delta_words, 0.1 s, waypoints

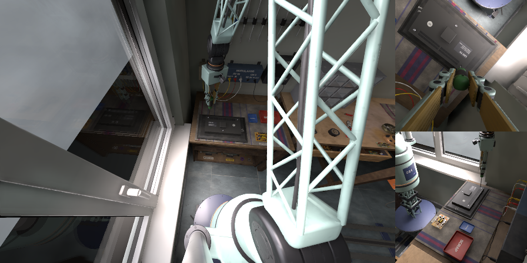R 89 628 651, -1 100 0, -90 -1 -43, 31. Camera 882, 0 84 54, 100 0 0

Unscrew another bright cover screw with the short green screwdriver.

R left 4 down 8 away 8 ccw 1 close 30
